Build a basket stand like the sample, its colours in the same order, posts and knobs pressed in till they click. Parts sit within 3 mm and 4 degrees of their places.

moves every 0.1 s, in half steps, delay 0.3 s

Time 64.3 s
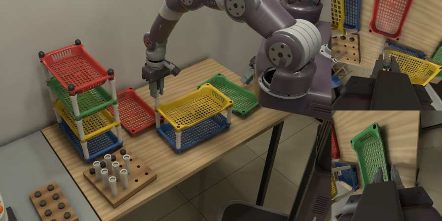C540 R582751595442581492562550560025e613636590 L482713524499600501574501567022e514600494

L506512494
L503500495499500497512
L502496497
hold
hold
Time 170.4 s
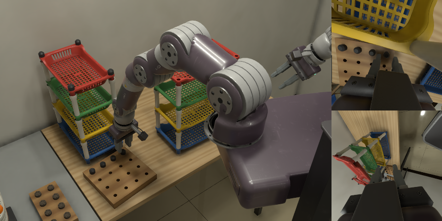C540 R584679494447582522548551428035e619569451 L451747489488598513574500567034e485634452

hold
L500512500
L498526501
L497530502
L497526502
L500516500
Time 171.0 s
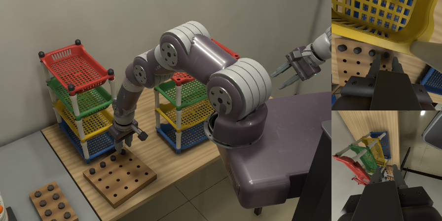C540 R584679494447582522548551428035e619569451 L451748489488598513574500567034e485635452

L502504499500500500500
hold
L502498499500500500466
hold
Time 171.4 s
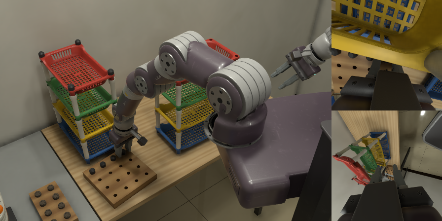C540 R584679494447582522548551428035e619569451 L450754490488599513574500567034e485642451

hold
hold
L502494499
L502484499
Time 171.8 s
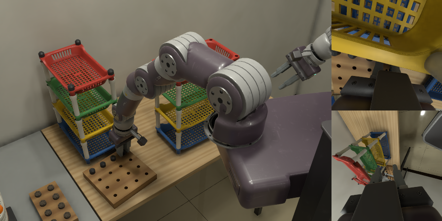C540 R584679494447582522548551428035e619569451 L450754490488599513574500567019e485642451

L503472498
L508458497
L514446495
L526430492
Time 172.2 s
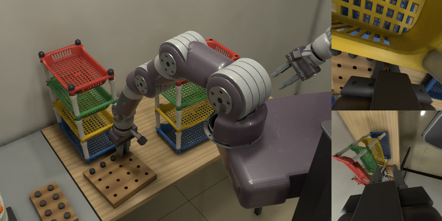C540 R584679494447582522548551428035e619569451 L450753490488599513574500567019e485641451

L539416490500504500500
L550408487
L553404485499506498500
L556404485
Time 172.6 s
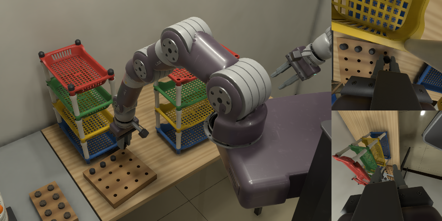C540 R584679494447582522548551428035e619569451 L452742489488598513574500567019e486628452

L556404485499506498500
L557406487499506498500e544414476
L557406487499506498500
L560406487499506498500
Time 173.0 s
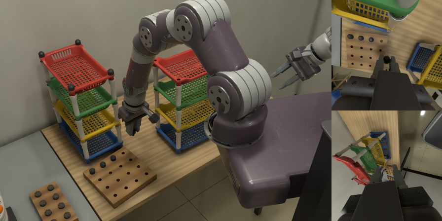C540 R584679494447582522548551428035e619569451 L463722487488598514576500565019e492605451

L561406486499506498500
L561408489497506500500
L564410489
L566410493499506498500
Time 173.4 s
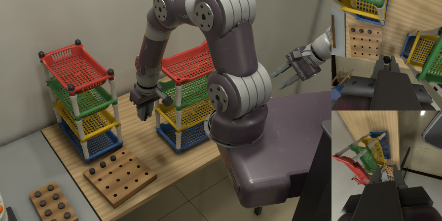C540 R584679494447582522548551428035e619569452 L475702484489598515579500561019e502586445

L570414495
L578422499498506497500
L585434509498506497500
L590452527499506498500
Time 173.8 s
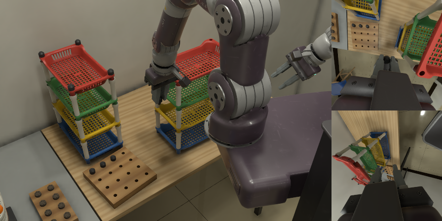C540 R584679494447582522548551428035e619569452 L488683483489598515581501559019e513570437

L594470544500506497500
L592482558500506497500
L589486567500506497500
L586484569500506497500
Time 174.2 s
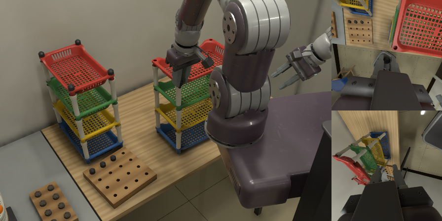C540 R584679494447582522548551428035e619569452 L505669485489598514583501555019e523561431

L584482571500506497500
L583482573502506499500
L582484574502506499500
L580488576502506499500
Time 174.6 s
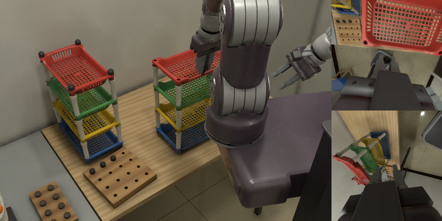C540 R584679494447582522548551428035e619569451 L523666499490598514585501552019e530563438

R500498497 L577496575502506499500
L572504571502506499500
L565510564
L548512547
